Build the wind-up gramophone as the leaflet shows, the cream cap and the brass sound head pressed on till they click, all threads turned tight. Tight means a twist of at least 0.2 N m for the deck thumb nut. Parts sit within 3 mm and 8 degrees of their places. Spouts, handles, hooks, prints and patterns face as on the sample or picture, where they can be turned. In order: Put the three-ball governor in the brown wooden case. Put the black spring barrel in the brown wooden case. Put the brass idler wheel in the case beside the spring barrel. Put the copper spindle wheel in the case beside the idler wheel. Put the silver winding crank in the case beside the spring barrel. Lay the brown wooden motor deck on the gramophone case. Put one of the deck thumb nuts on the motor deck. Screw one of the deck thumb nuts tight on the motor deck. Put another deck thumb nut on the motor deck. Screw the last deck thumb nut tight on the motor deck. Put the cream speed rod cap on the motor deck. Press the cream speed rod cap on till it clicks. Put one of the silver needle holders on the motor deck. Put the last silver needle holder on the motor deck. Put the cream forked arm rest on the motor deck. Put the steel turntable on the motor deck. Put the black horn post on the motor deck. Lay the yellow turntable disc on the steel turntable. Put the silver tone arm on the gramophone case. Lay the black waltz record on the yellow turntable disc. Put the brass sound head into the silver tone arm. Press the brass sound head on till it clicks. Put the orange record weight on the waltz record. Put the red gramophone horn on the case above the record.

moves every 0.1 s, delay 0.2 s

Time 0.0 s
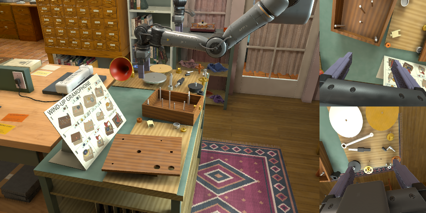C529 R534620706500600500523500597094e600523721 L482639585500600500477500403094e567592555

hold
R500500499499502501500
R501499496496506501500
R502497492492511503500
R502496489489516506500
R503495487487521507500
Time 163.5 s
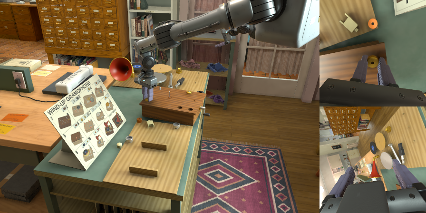C529 R583615669437547561539588473094e708594639 L485674581500600499427500569027e510572521

L501504502500514501500
L501504502500527501500
L501504502501539500500
L501503503501547500500
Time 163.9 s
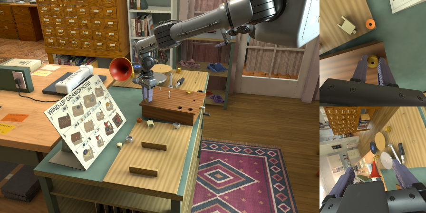C529 R583615669437547561539588473094e708594639 L485674581500600499438501578027e510572521

L501503503500550501500
L501503503501550501500
L501503503500550500500
L501503503500550500500
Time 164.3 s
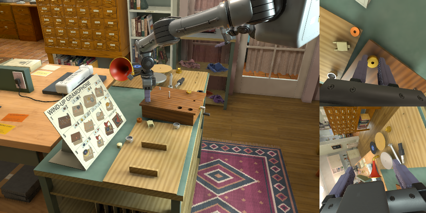C529 R583615669437547561539588473094e708594639 L485674581499600500501500600027e509569522

L501503503500550500500e500488507
L502503503500551501500
L502503503500551501500
L502503503500550501500
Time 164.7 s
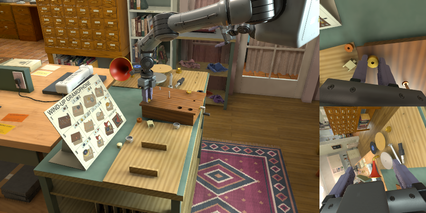C529 R583615669437547561539588473094e708594639 L485674581500600500569500572027e508564524

L502504503500551501500
L501504503500551501500
L502504503500550501500
L502503503500550501500e502497504
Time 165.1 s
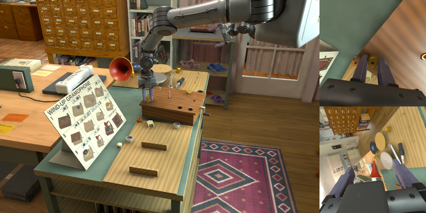C529 R583615669437547561539588473094e708594639 L485674581500600501600500505027e507559527

L502503503501550501500e500502502
L502504503501551500500e501502502
L502504503501551501500e501498505
L502504503501550501500
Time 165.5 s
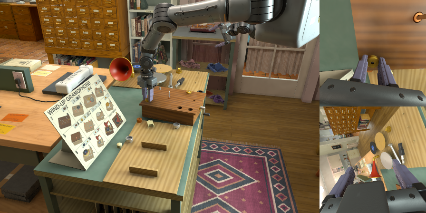C529 R583615669437547561539588473094e708594639 L485674581501600500577499436027e508557528

L502503503501543501500
L502503503501534500500
L502503503501520500500
hold
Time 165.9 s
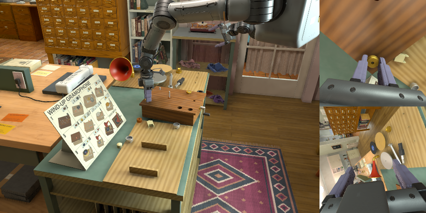C529 R583615669437547561539588473094e708594639 L486674581501600500520499402027e508554531

L502503503501502500500
hold
L502504503501501500510
L502504503501500500507
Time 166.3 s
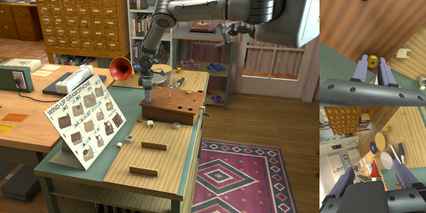C529 R583615669437547561539588473094e708594639 L486674581501600500508500400027e508552532

hold
hold
hold
hold
hold
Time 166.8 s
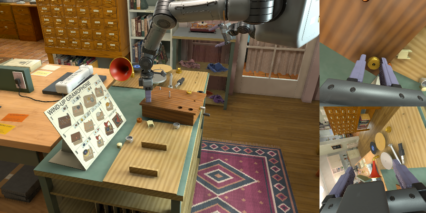C529 R584615670437547562539588473094e708594639 L486675582501600500508500400034e509553532

L499499499500500501500
L498499499499498501500
L498499499499486501500
L500500500500472500500
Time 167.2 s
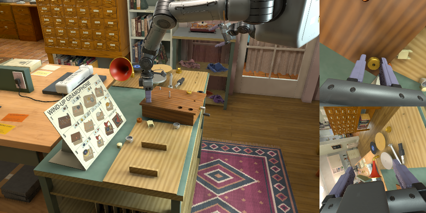C529 R584615670437547561539588473094e708594639 L486675582500600500508500400034e508553532

L500501500500460500500
L500500500500452500500
L500500500500449500500
L500500500500449500500
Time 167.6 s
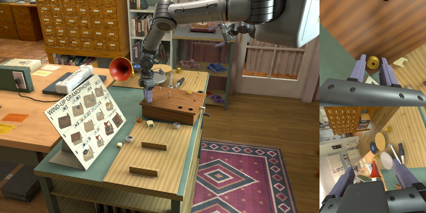C529 R583615669437547561539588473094e708594639 L486675582500600500545500411034e508556530

L500500500500449500500
L500500500500448500500
L500500500500448501500
L500501500500449501500
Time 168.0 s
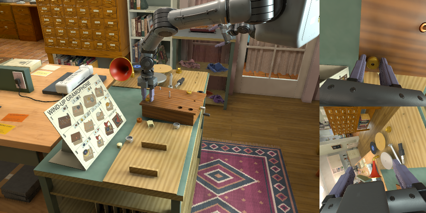C529 R584615670437547561539588473094e708594639 L486675582500600500595500468034e508561527

L500501500500449500500
L500500500500449500500
L500500501500448500500
L500500500500448500500
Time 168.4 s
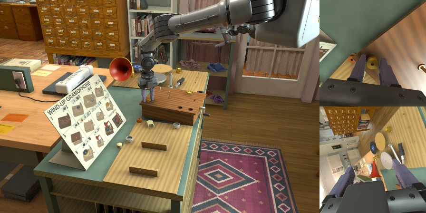C529 R584615670437547561539588473094e708594639 L486675582500600500590500544034e508566524

L501500500500449500500
L500500500500449500500
L500500500500448500500
L500500500500448500500
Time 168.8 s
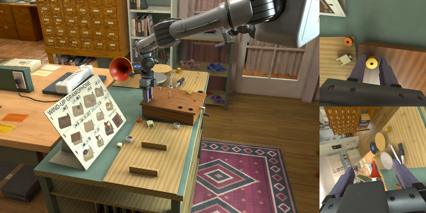C529 R584615670437547561539588473094e708594639 L486675582500600500532500595034e509571522

L500500500500449500500
L500500500500449500500
L500501500500448500500
L500500500500448500500
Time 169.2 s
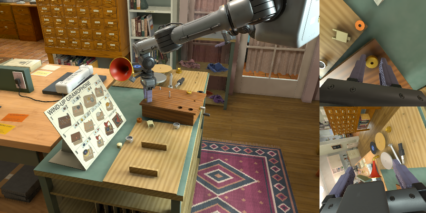C529 R584615670437547561539588473094e708594639 L486675582500600500456500590034e511575520

L501500500500449500500e503507498
L500500500500449500500
L500500501500448500500
L500501500500448500500
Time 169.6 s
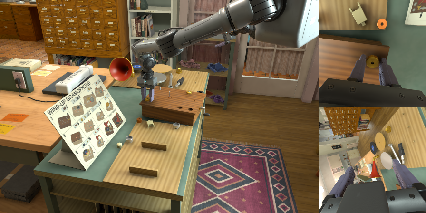C529 R584615670437547561539588473094e708594639 L486675582500600500405500532034e513579519

L500500500500449500500
L500500500500450500495
L500500500500456500500
L500501500500465500500
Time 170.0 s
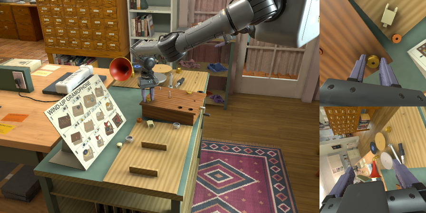C529 R584615670437547561539588473094e708594639 L486675582500600500410500456034e515583519

L500500500500480500500
hold
L501500501500499500495
L501500501500502500500
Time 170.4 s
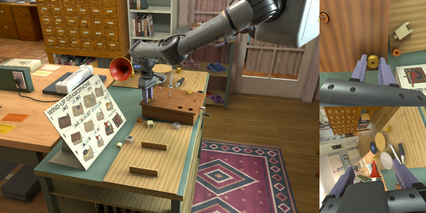C529 R583615670437547561539588473094e708594639 L485675582500600500444500417029e516585519

L501500501500515500495
L501500501500529500500
L501500501500540500500e494491501
L501500501500548500500
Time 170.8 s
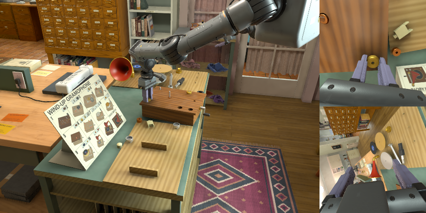C529 R583615670437547561539588473094e708594639 L485675582500600500437500422028e516585519

L501500501500551500500
L501501501500551500500
L500501500501551500500
L500502500501551501500
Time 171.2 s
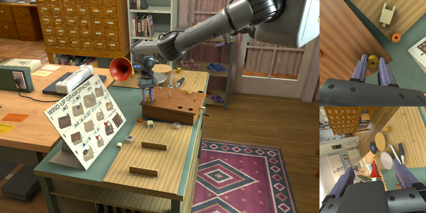C529 R583615670437547561539588473094e708594639 L485675582500600500402500479028e514581520

L500502500501551501500
L500502501500551501500
L500502501500551501500
L500502501501551501500
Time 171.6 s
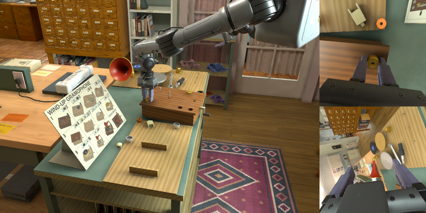C529 R583615670437547561539588473094e708594639 L486675582501600500415501553028e512578520

L499502501501551501500
L499501502501551501500
L500501502501551500500e496488504
L500501502501551500500
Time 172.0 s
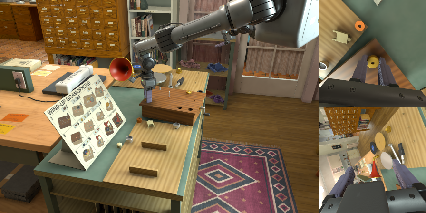C529 R583615669437547561539588473094e708594639 L486675581500600499477501597028e511575521

L500501503501551501500
L500501503501551501500
L500501503501551500500
L500501504501552500500
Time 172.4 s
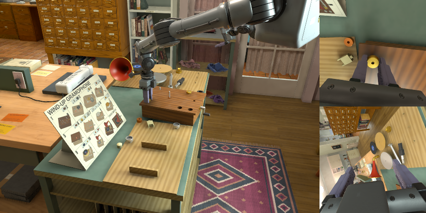C529 R583615669437547561539588473094e708594639 L486675581500600499551500586028e509570522

L500501504501551500500
L500501504501551500500
L501501504501551500500
L501501504501552500500
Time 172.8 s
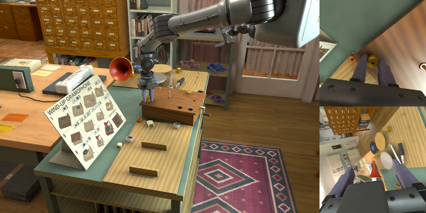C529 R583615669437547561539588473094e708594639 L485675581500600499597500525028e508565524

L501501504501552500500
L501501504501551500500
L502502504501551500500
L502502503501550500500
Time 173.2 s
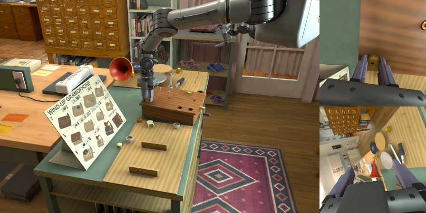C529 R583615669437547561539588473094e708594639 L485675581500600499587499450028e508560527

L502502503501544500500
L502502503501535500500
L502502503501520500500
hold
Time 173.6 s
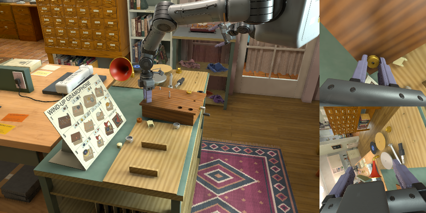C529 R583615670437547561539588473094e708594639 L485675581500600499531499405028e508555531

hold
L502502502501500500510
L502502502501500500507
hold
hold
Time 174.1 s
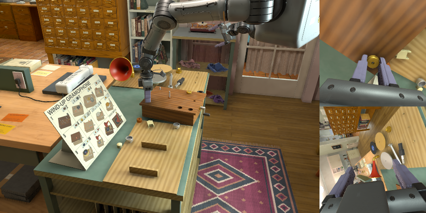C529 R583615670437547561539588473094e708594639 L485675581500600499513499401028e509554532

hold
hold
L502501502501499500500
hold
hold
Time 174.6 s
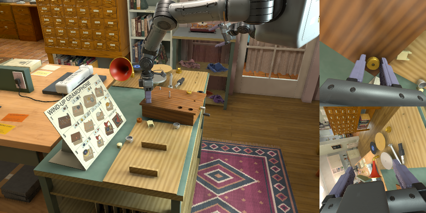C529 R584615670437547561539588473094e708594639 L486676582500600499513499401035e509554532

L500499500
L500498500500497500500
L500499500500486500500
L500500500500472500500
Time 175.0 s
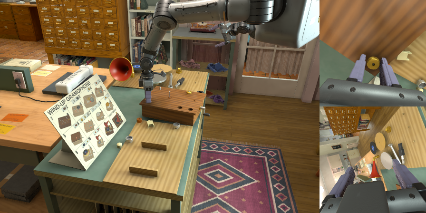C529 R584615670437547561539588473094e708594639 L486675582500600500515500401035e508554532

L500500500500460500500
L499500500500452500500
L500500500500449500500
L501501500500448500500
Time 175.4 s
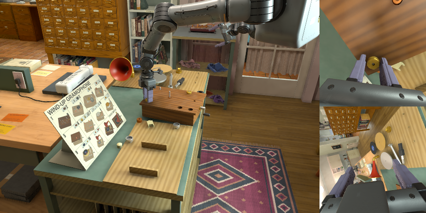C529 R584615670437547561539588473094e708594639 L486675582500600500558500419035e508556530

L500500500500448500500
L500500500500449500500
L500500500500449501500
L500501500500448501500
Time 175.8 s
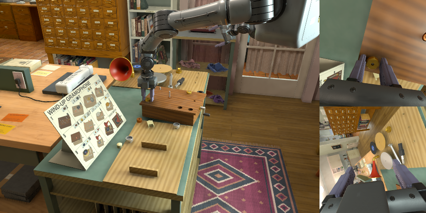C529 R584615670437547561539588473094e708594639 L486675582500600500599500484035e508562526

L500500500500448500500
L500500500500448500500
L500500500500449500500e502507497
L500500500500449500500
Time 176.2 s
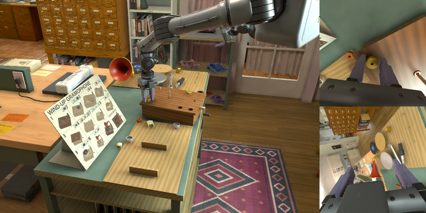C529 R584615670437547561539588473094e708594639 L486675582500600500581500559035e508567523

L500500501500448500500
L500501500500448500500
L500500500500449500500
L500500500500449500500
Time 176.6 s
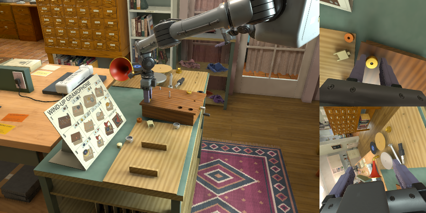C529 R584615670437547561539588473094e708594639 L486675582500600500515500599035e510571522

L500500500500448500500
L500500500500448500500
L500500500500448500500
L500500500500448500500
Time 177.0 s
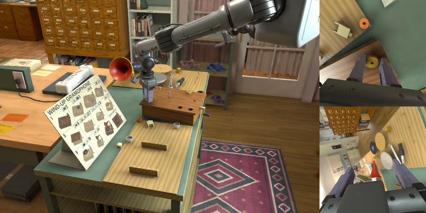C529 R584615670437547561539588473094e708594639 L486675582500600500441500581035e511575520

L500501500500448500500
L500501500500449500500
L501500500500449500500
L501500501500448500500
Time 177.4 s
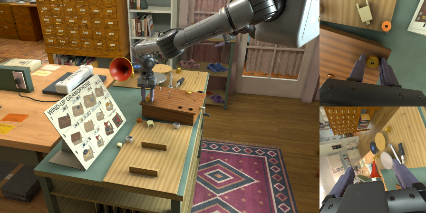C529 R584615670437547561539588473094e708594639 L485675582500600500401500515035e513580519

L500500501500448500500
L499500500500450500495e503505500
L499500499500456500500
L500500500500465500500
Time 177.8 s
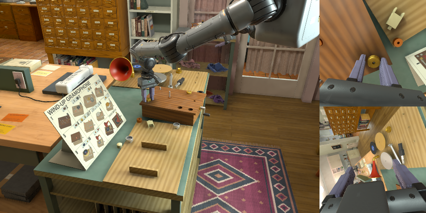C529 R584615670437547561539588473094e708594639 L486675582500600500419500441035e515584519

L501500500500480500500
L501500501500493500495
hold
L501500501500503500500
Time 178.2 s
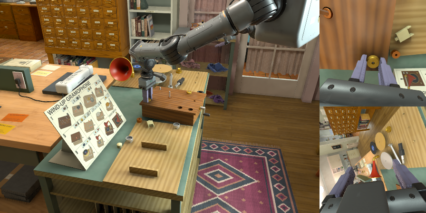C529 R583615670437547561539588473094e708594639 L485675582500600500451500413028e516585519

L501500501500515500495
L501500501500528499500
L501500501500540500500
L501500501500548500500
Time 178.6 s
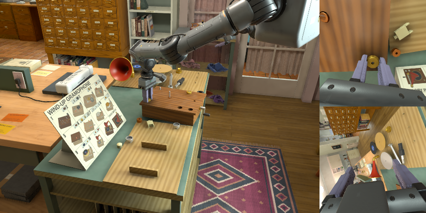C529 R583615670437547561539588473094e708594639 L485675582500600500439500421028e516585519

L501501501500551500500
L501501501500552500500
L501502501500551500500
L500502501500551500500
